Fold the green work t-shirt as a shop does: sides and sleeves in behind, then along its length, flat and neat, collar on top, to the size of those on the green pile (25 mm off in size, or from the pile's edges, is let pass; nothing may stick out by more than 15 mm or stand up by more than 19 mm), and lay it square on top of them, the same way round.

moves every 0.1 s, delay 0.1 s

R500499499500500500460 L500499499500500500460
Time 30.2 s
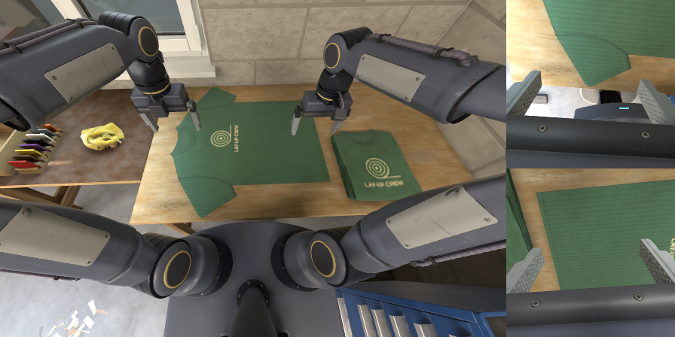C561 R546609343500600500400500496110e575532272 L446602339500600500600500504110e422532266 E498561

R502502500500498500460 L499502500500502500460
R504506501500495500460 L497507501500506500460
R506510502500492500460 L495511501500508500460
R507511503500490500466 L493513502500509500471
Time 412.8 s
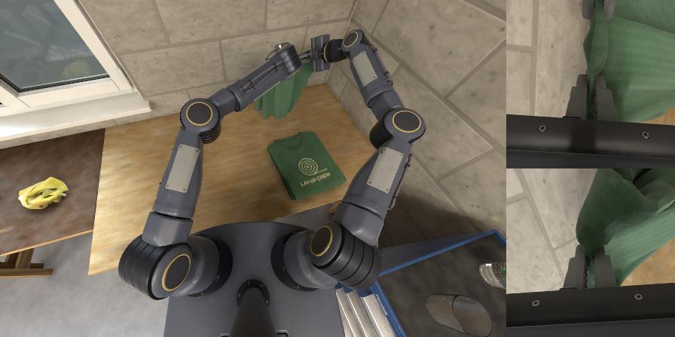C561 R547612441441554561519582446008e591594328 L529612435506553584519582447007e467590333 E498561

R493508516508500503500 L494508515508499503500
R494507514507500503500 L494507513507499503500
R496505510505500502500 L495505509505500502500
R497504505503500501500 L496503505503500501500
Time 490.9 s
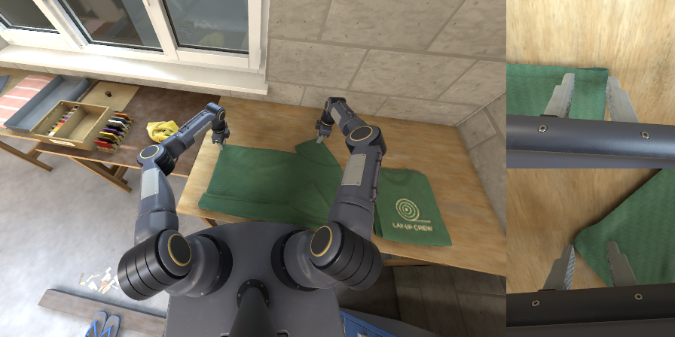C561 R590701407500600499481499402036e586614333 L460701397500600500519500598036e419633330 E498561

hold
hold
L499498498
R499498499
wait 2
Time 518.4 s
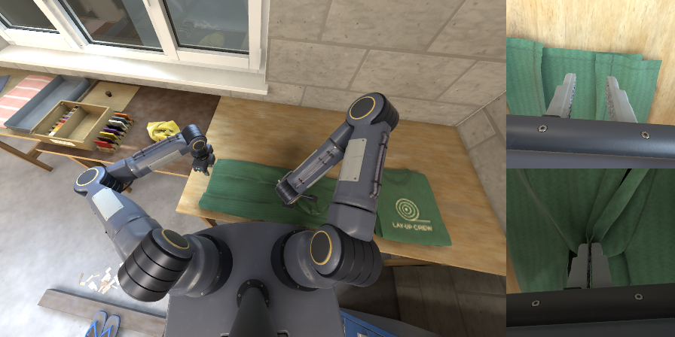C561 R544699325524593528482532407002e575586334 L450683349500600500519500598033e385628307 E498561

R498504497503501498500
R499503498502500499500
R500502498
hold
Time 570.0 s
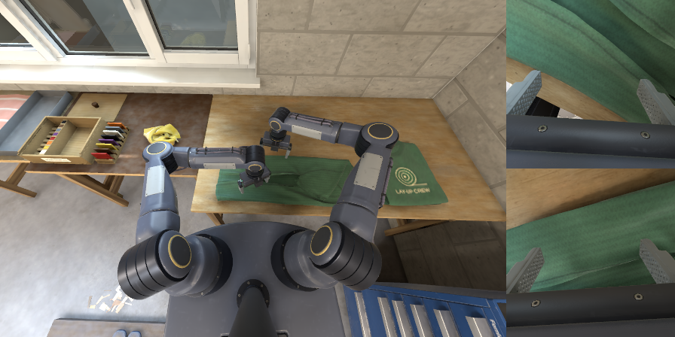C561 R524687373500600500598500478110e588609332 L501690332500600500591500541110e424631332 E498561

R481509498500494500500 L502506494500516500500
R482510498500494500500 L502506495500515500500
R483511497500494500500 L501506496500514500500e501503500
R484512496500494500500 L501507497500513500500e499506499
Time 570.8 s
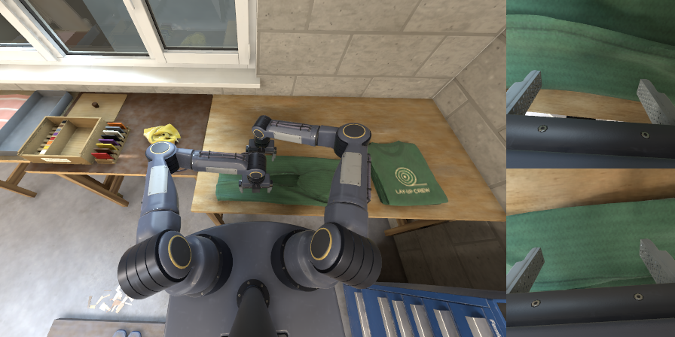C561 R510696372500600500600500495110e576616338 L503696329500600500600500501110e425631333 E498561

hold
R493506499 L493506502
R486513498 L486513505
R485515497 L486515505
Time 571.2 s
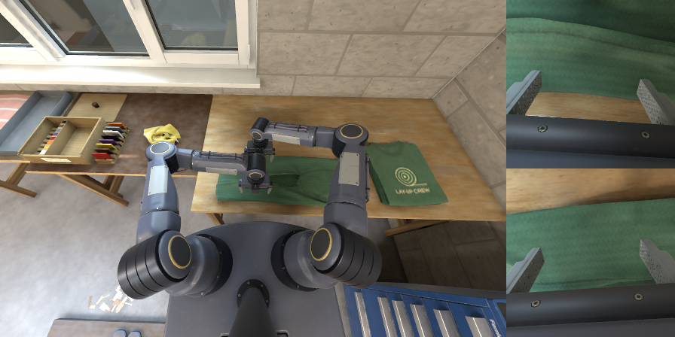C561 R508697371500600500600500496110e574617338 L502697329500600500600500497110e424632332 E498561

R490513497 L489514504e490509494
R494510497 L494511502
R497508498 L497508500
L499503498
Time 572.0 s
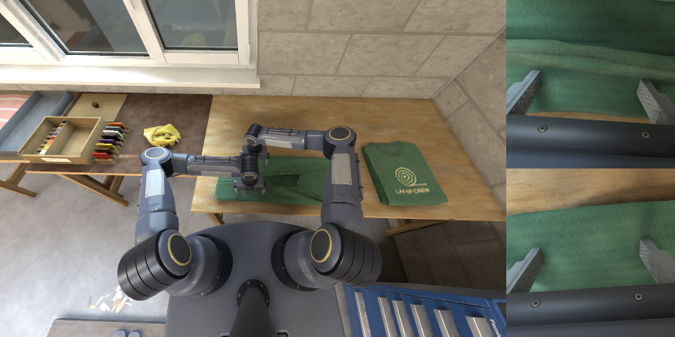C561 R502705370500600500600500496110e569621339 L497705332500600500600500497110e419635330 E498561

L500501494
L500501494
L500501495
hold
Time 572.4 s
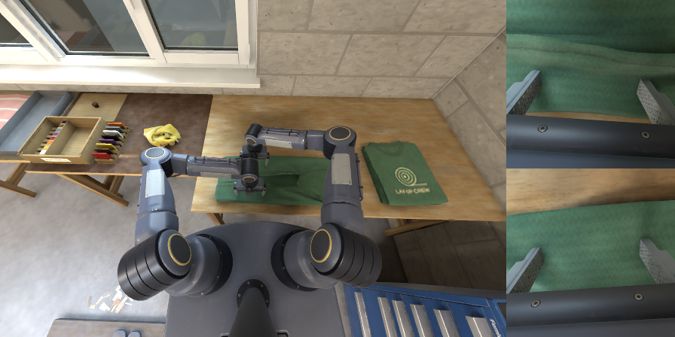C561 R502705370500600500600500496110e569621339 L496705330500600500600500497110e419635330 E498561

hold
R499494499 L499494498
R498486499e501496500 L498486498
R496482499 L497483498e496493500
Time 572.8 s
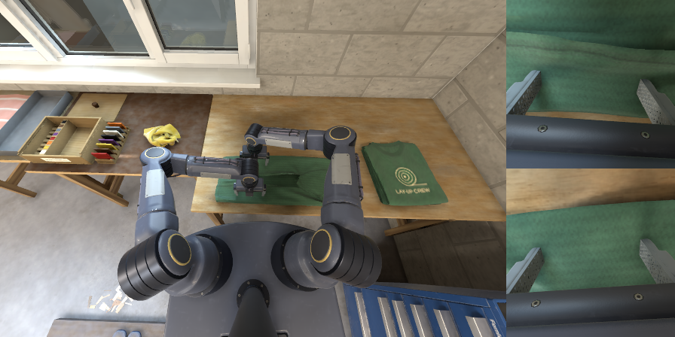C561 R502704370500600500600500496110e569620339 L496704329500600500600500497110e419634330 E498561

R496484499 L496485499e494496499
R497490499 L497490499e496496500
L499496499
hold
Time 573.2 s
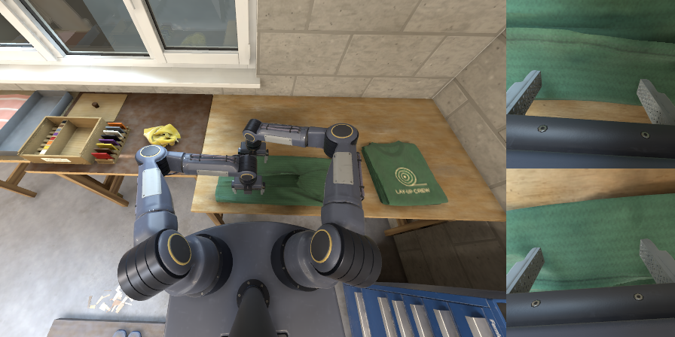C561 R500698370500600500600500496110e569618339 L495698329500600500600500497110e417632330 E498561

hold
hold
hold
R494494499500500500460 L495494499500500500460
R488489500500500500460 L490489499500500500460
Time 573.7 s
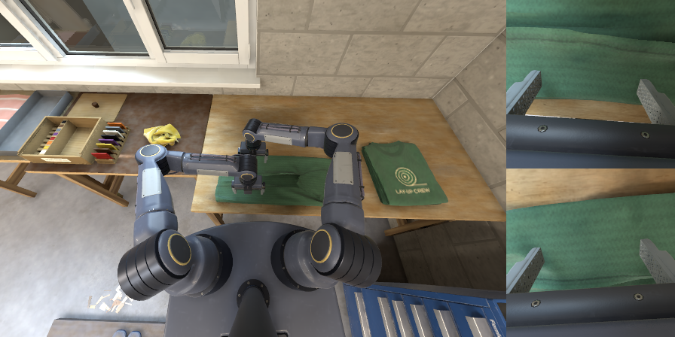C561 R500698370500600500600500496110e569618339 L495698329500600500600500497110e418631330 E498561

R482487500500500500460 L485487499500500500460
R479488500500500500460 L481488498
R477490500500500500460 L478491498e478494490
R476493500500500500470 L477493497500500500460e477496488
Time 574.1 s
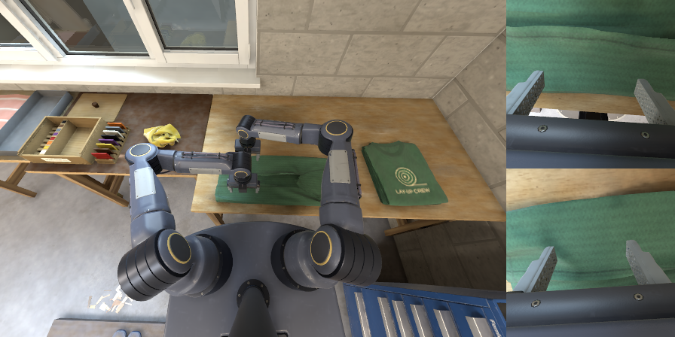C561 R493693370500600500600500496072e563615341 L489693328500600500600500497096e411627328 E498561

R476497500 L478496497500500500460e478495488
R476499500 L478498497e479496487
R476500501 L478499497e479497486
R477500501 L479500497e480497486
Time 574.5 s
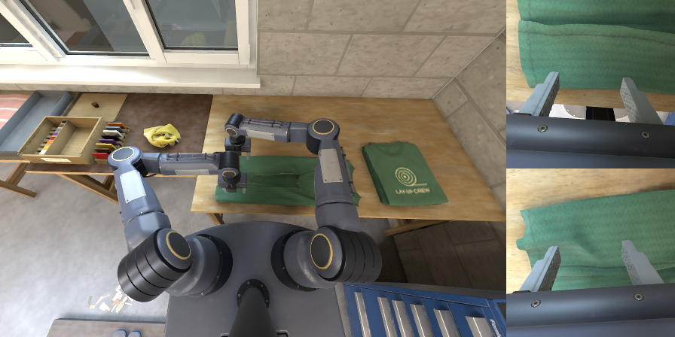C561 R483692371500600500600500496070e553615342 L479691328500600500600500497070e401626322 E498561

R479500501 L480501497e482497486
R480501501 L481501497e483497486
R481503500 L483503498e485498487
R484505499 L485505498e487500488
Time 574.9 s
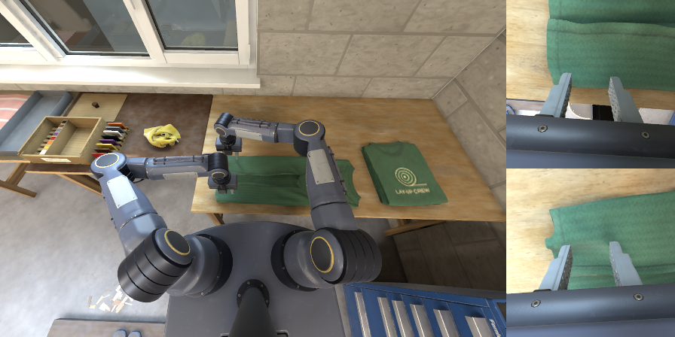C561 R473692372500600500600500496042e543617342 L470692327500600500600500497042e393624316 E498561

R486507499 L488508498
R489509500 L490510498
R494506500 L495506498
hold
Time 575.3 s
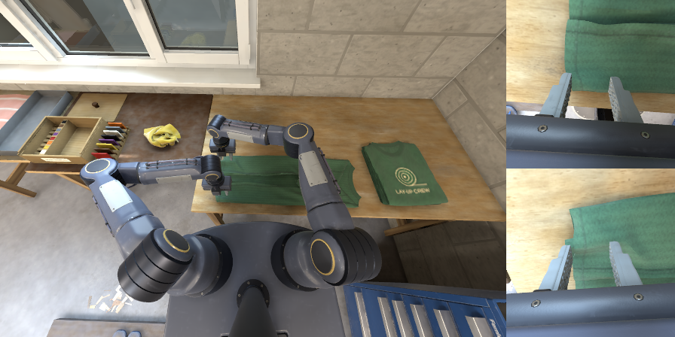C561 R466695372500600500600500496042e536619341 L464695326500600500600500497042e389625312 E498561

hold
L501499500
hold
hold
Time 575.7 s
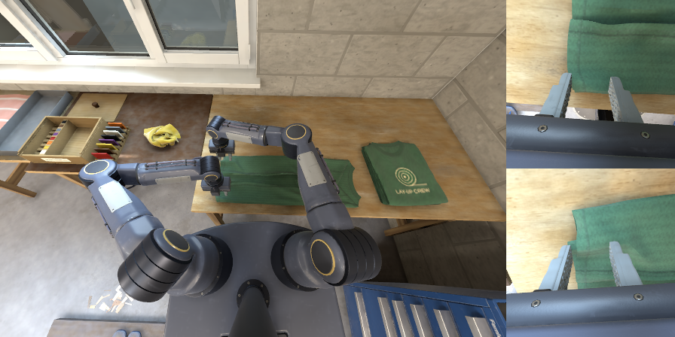C561 R466696372500600500600500496042e535619341 L464696326500600500600500497042e388625311 E498561

hold
L502499499
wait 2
R501499499
hold
R502503498500500500492 L500504500500500500492
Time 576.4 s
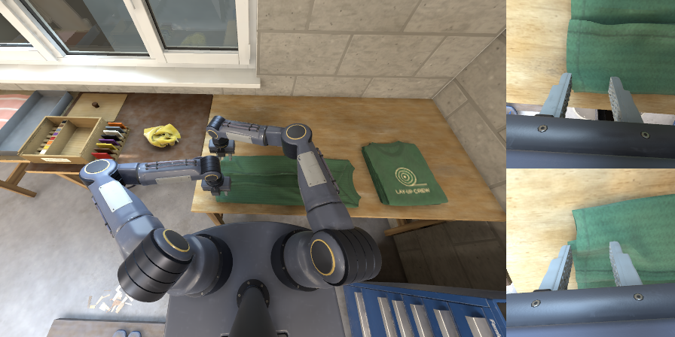C561 R466696372500600500600500496042e535619341 L464696326500600500600500497042e388625311 E498561

R502511496 L499512500
R501513496 L499513500
R501507497
hold
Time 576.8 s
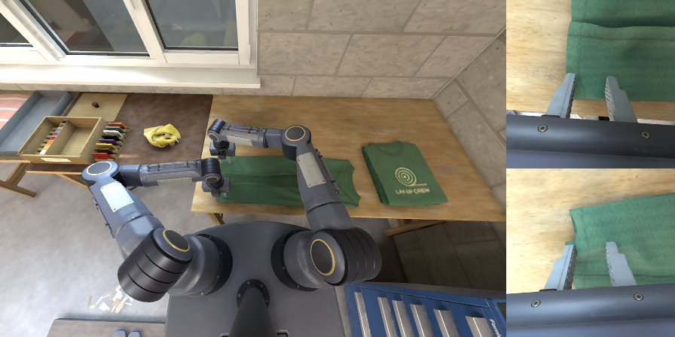C561 R466700371500600500600500496034e535621340 L463700326500600499600500497034e388627311 E498561

L501499499
hold
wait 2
R501506498e500508499 L500507500e500508498
R501513497 L500513500
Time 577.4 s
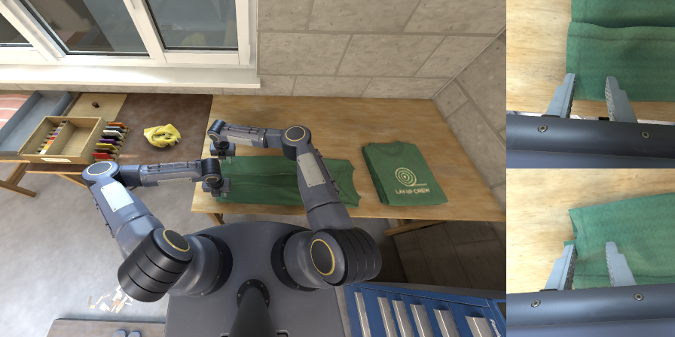C561 R466700371500600500600500496034e536621340 L463700327500600500600500497034e388627311 E498561

R501513497 L500512500
R501508498 L500508499
R501504499 L501504499
R501503499 L501502499
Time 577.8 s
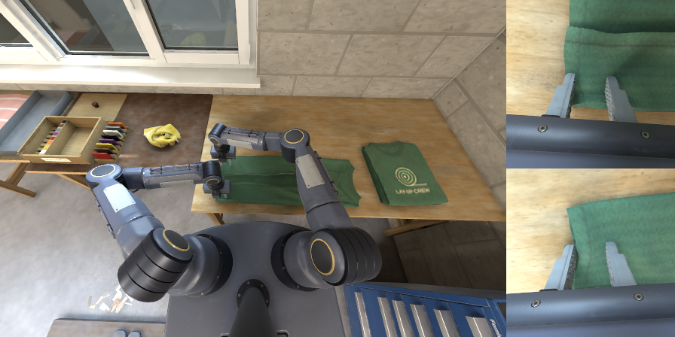C561 R466705371500600500600500496034e535624340 L463705327500600500600500497034e389630310 E498561

hold
hold
R501503499500500500497 L500502499500500500497
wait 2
R501503499500500500497
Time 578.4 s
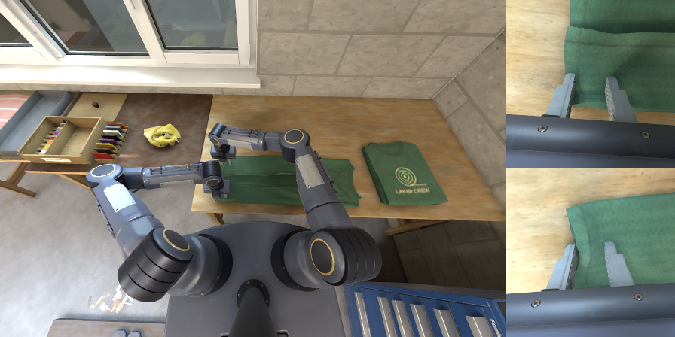C561 R466705371500600500600500496032e535624340 L463705327500600500600500497033e389630311 E498561

L501502499500500500497
R501503499500500500497
L500502500500500500497
R501503499500500500497
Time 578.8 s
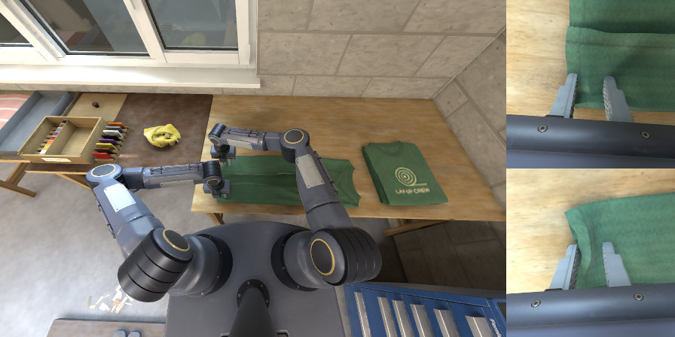C561 R466705371500600500600500496027e535624340 L463705327500600500600500497027e389630311 E498561

L500502499500500500497
R501503499500500500497
L501502499500500500497
R501503499500500500497
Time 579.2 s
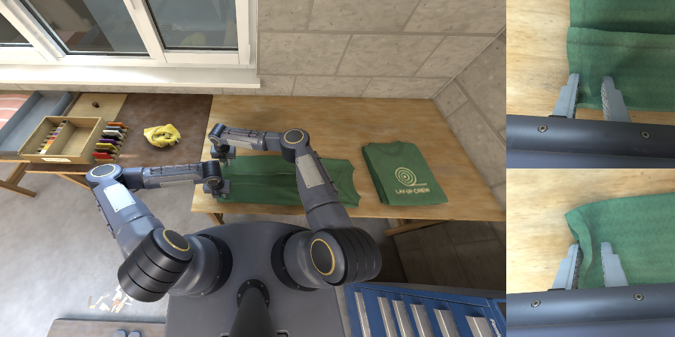C561 R466705371500600500600500496023e535624340 L463705327500600500600500497023e389630311 E498561

L500502499500500500497
R501503499500500500497
L500502499500500500497
R501503499500500500497
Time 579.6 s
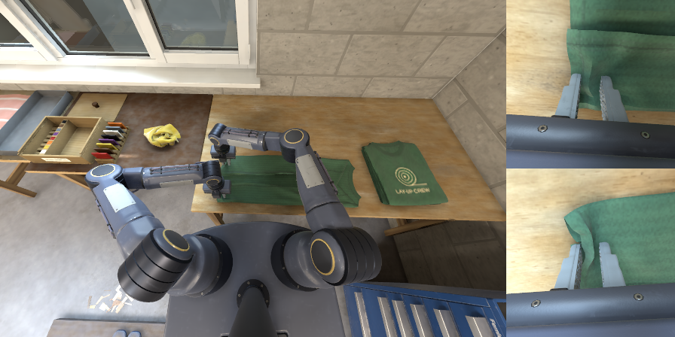C561 R466705371501600500600500496020e535624340 L463705327500600500600500497020e389630311 E498561

L500502500500500500497
R501503499500500501497
L501502499500500500497
R501503499500500500497
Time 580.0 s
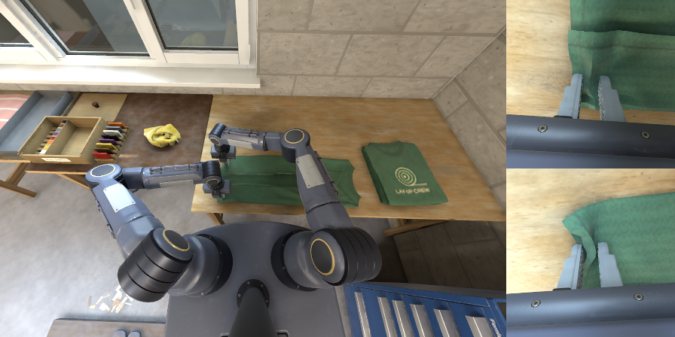C561 R466705371500600500600500496016e535624340 L463705327500600500600500496016e388630311 E498561

L500502499500500500497
R500503498500500500497
L500502499500499501497
R501503499500499500497
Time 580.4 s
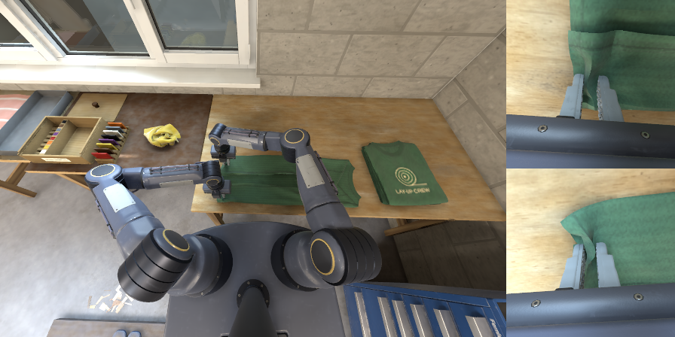C561 R466705371500600501600500496013e535624340 L463705327500600500600500496015e388630310 E498561

L500502499500500500497
R501503499499500500497
hold
L500502500499500500497
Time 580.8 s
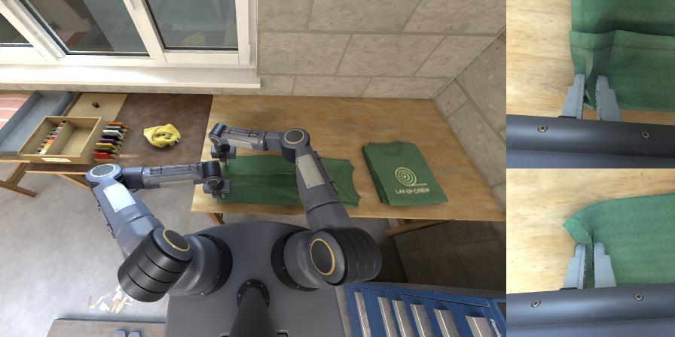C561 R466705371500600500600500497008e535624340 L463705327500600500600500497012e389630311 E498561

hold
R500503498500500500497
hold
R501503499 L500502499500500500497
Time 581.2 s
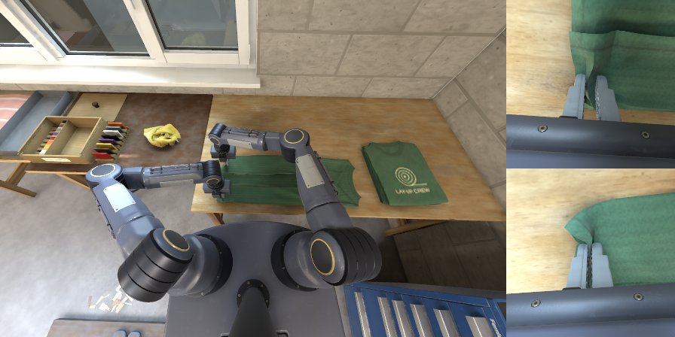C561 R466705371500600500600500497003e535624340 L463705327500600499600500497011e389630311 E498561

L500502499501500500507
L500502499500500501507
hold
L500502499500500500500
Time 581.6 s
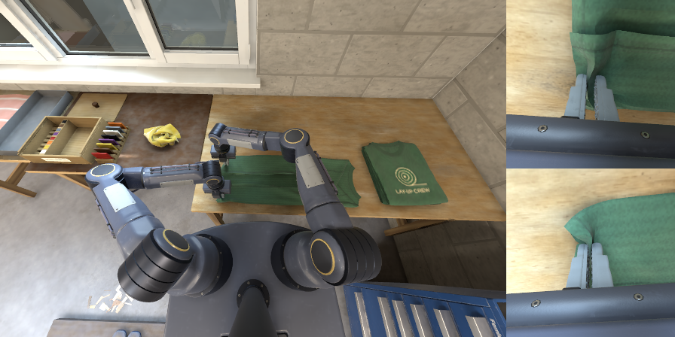C561 R466705371500600500600500497003e535624340 L463704327500600500600500497009e389630311 E498561

hold
hold
L501502499500500500507
hold
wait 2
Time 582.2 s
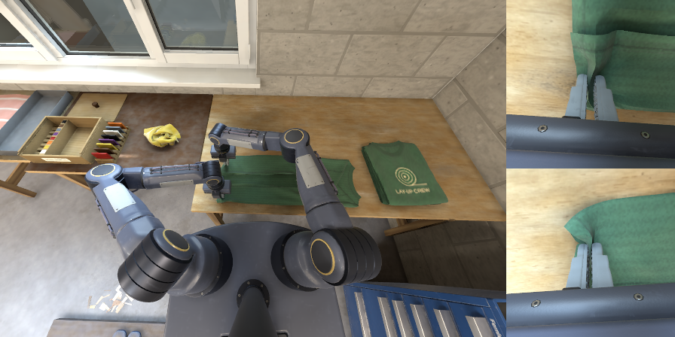C561 R466705371500600500600500497003e535624340 L463705327500600500600500497007e389630311 E498561

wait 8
R501501499 L501501500500500500490
R501500499 L501499499
R502498499 L501497499
R503495499 L502495499
R504492499501500501500 L504492499500500501500e503500503
R504489499501500502500 L505489499
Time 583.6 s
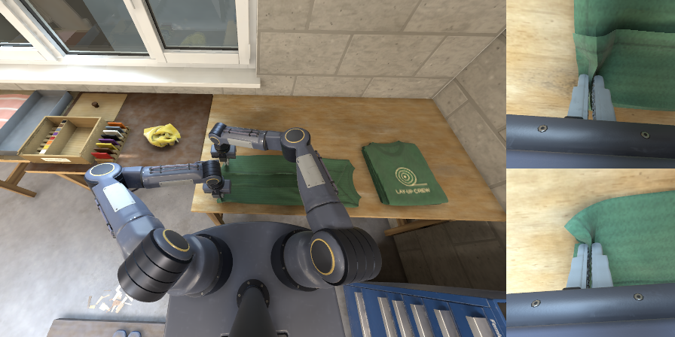C561 R467704370500600500600500497003e536623340 L463703327500600500600500497004e389629311 E498561

R505486499500500502500 L506487499500500502500
R506485499500500503500e514497502 L506486499500500503500
R508485499500500503500 L508485499500500504500
R509484499500500503500 L509484499500500504500
